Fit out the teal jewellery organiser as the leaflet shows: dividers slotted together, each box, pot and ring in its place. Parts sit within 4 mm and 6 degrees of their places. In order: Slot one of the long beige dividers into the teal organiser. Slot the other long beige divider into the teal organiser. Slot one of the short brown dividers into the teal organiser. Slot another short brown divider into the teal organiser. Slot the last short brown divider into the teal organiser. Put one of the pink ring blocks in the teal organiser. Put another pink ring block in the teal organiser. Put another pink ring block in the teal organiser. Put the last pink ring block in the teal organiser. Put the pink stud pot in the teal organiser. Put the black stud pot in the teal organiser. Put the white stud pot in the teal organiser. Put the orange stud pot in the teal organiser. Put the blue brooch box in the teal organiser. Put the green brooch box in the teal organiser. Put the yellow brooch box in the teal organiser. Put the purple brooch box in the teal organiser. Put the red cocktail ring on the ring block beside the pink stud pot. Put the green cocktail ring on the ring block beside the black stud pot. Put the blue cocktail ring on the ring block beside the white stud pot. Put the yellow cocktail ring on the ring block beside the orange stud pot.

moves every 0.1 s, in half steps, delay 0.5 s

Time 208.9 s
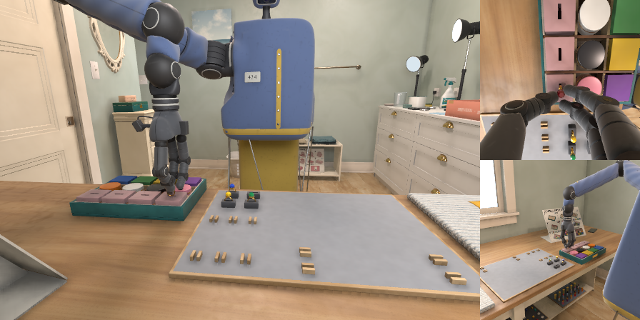C515 R458555403499600501521499598003t500486676i515516678m485509677e379421458

hold
hold
R502496500
hold
hold
hold
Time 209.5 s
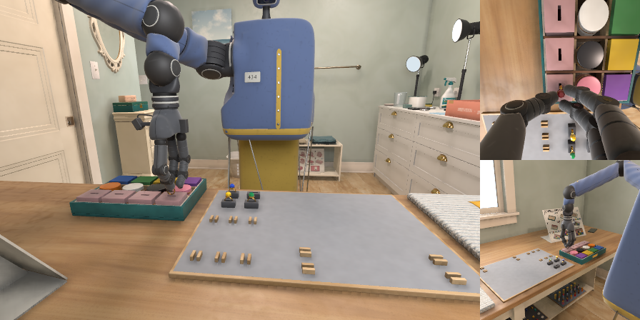C515 R458554403499600501521499598003t500486676i515516678m485509677e379420458

R502498504498502500500
R502500506494504498500
R502502506494504498500
R502502504
hold
R504502500
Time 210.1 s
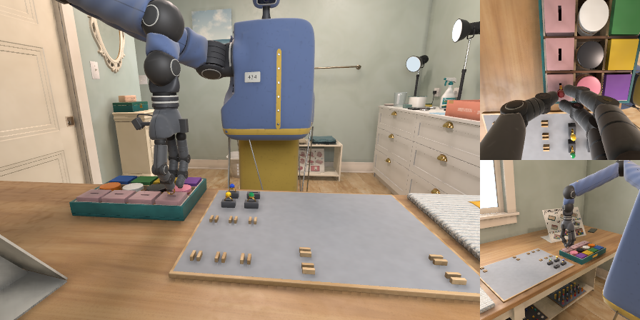C515 R458553403499600501521499598003t500486676i515515678m485509677e379420459

R502502502
R502496502
hold
hold
hold
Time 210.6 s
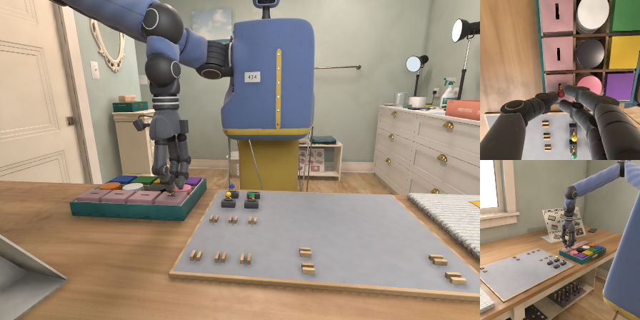C515 R458554403500600498523502597003t500486676i515515678m485509677e377421459

hold
hold
R500498500
R500498498
R502498496
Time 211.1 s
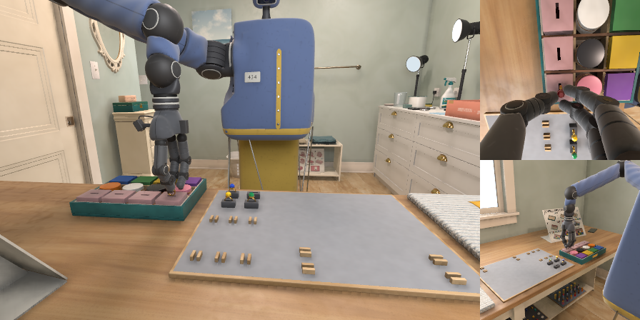C515 R458554403500600498523502597003t500486676i515515678m485509677e377421460

R502498496
R502498496
R502498496
hold
R502500504
R502500508
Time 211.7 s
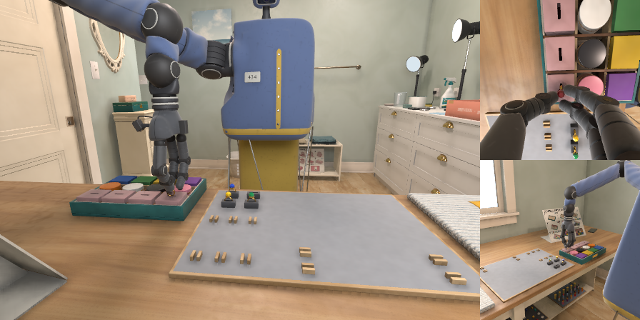C515 R458554402500600498523502597003t500486676i515515678m485509677e377422459

R502500508
hold
hold
hold
hold
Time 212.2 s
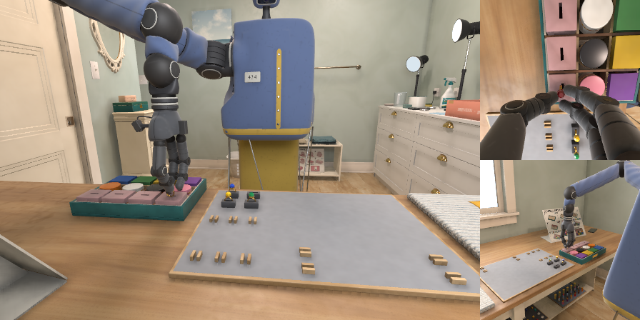C515 R458554402500600498523502597003t500486676i515515678m485509677e377422459

hold
R502494502
R502490502
R502490502
hold
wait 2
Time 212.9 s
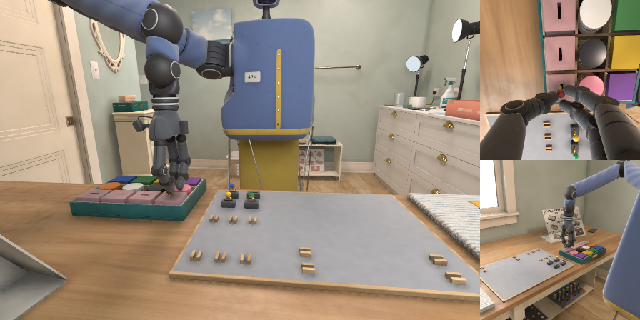C515 R458555403500600498523502597003t500486676i515515678m485509677e377422459

hold
R502498502498504502500
R502498498498508502500
R502500498
R502502500500502500500
R502502502
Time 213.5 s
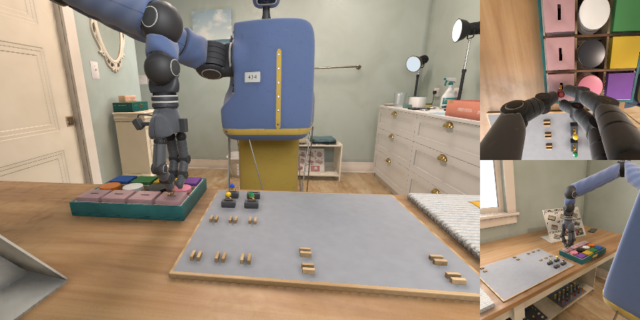C515 R458553403500600498523502597003t500486676i515515678m485509677e377421460

R502502502
R502502502
R502496502
hold
hold
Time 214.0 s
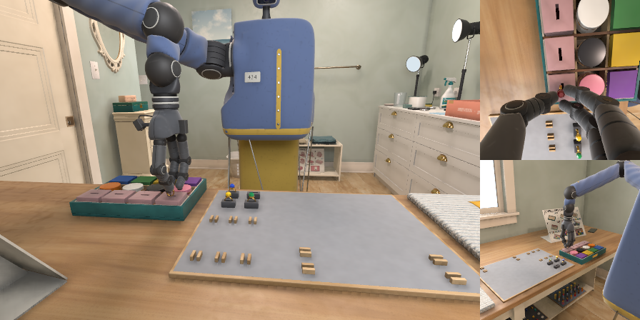C515 R458554402499600497527503596003t500486676i515515678m485509677e377422459

hold
hold
R502498502
hold
hold
R502498504
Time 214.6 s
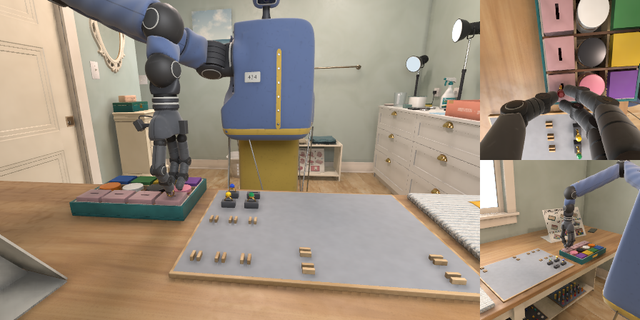C515 R458554402499600497527503596003t500486676i515515678m485509677e377422459

R502498508
R503498510
R503498510
R503498510
R502498506
R502498500
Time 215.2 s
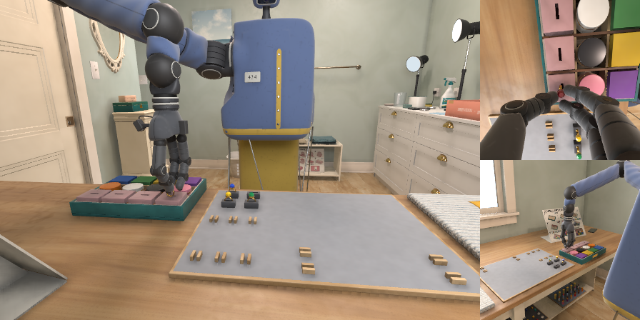C515 R458554403499600497527503596003t500486676i515515678m485509677e377422459

R502500496
R502500494
hold
R502498500
hold
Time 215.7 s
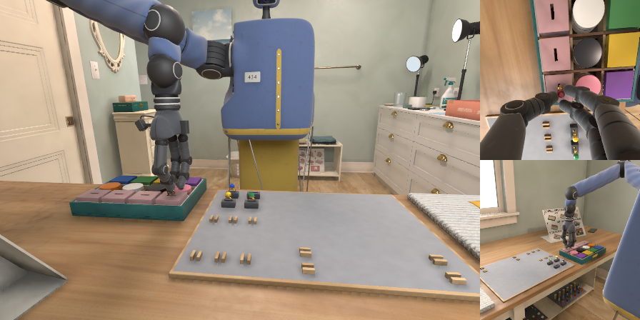C515 R458555404499600497527503596004t500486676i515515678m485509677e377422460

hold
hold
R502500500498504498500
R502502500496506498500
R502504502
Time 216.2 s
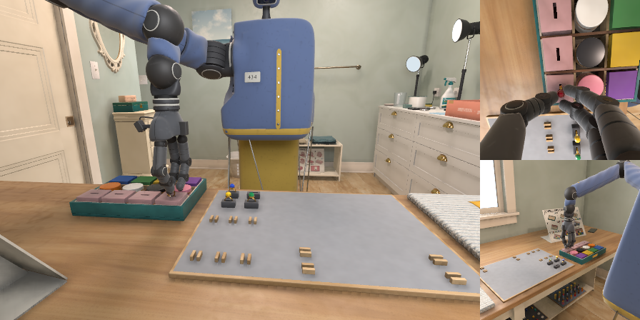C515 R458555403499600497527503596003t500486676i515515678m485509677e377423459

R502506502
R502504500
R502502500t500502500i500496499
Rt500501500i500499500
Rt500499500i500501500m500501500
Rt500498500i500502500m500503500
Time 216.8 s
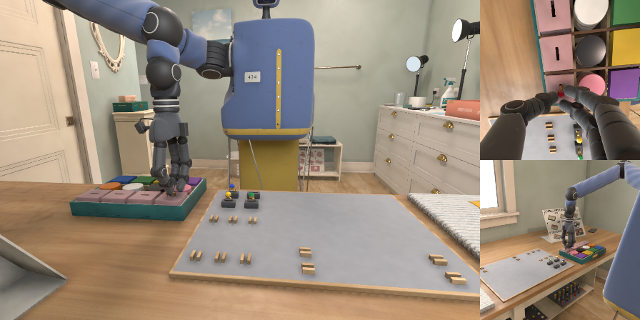C515 R458556403500600496529504596003t500486676i515515678m485509677e376424459

Rt500497500i500503500m500504500
Rt500496500i500504500m500505500
Rt500494500i500506500m500509501
Ri500503500m500508501
hold
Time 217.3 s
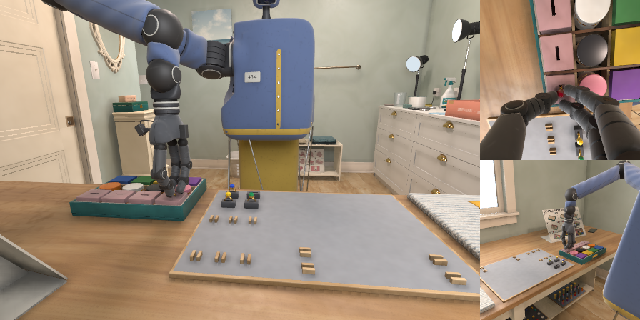C515 R458557403500600496529504595005t500485677i515516679m485509677e376424459

Rm500503500
hold
hold
R502480502
R506460502
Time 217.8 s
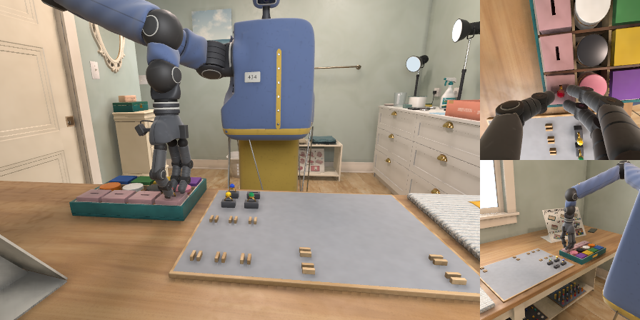C515 R458557403500600496529504595020t500478677i515522679m485519678e376425459

R528450504500498500500e512472501
R554454505502494500500e529470484
R582472503502492500500e552480461
R602492504502490500500e567492444
R609502508504490500500e576500437
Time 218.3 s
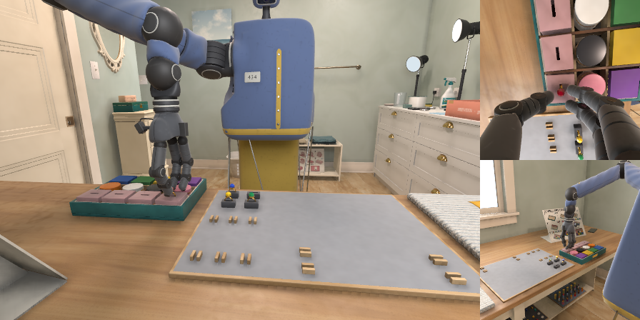C515 R458553403500600495529504595021t500478677i515522679m485521678e376422460

R607500506504490500500e577500441
R605500506502488500500e579502445
R605500508502490500500e579508447
R593506508502492500500e571512454
R574512506502492498500e558512464
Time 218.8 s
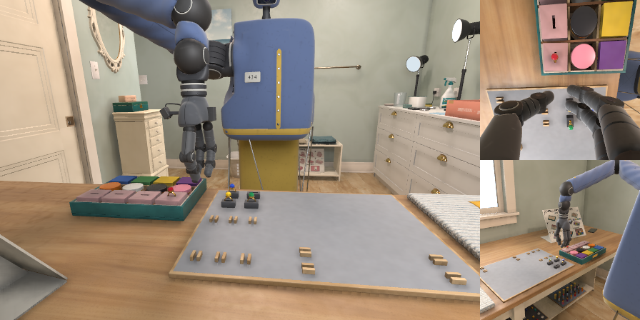C515 R481548404500600497522502597021t500478677i515522679m485521678e392417449

R546518503
R522522501
R508518502
R502510502
R502504502
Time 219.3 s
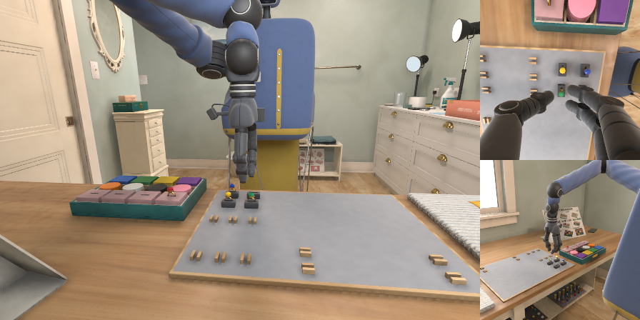C515 R506550405500600500513500599021t500478677i515522679m485521678e413417435

R502502502
hold
hold
hold
hold
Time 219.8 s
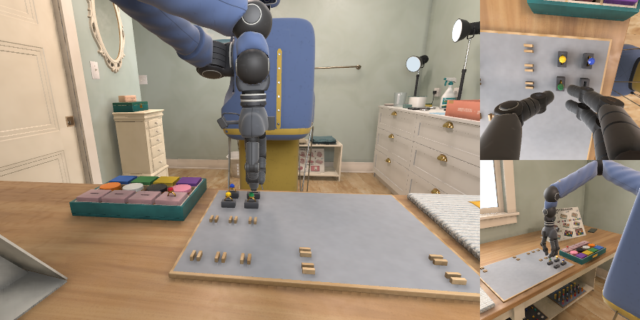C515 R509554404501600500513500599021t500478677i515522679m485521678e415420433

hold
R502508502500498502500
R500518502
R500524500
R500526500
R500524502
R500518502500500502500
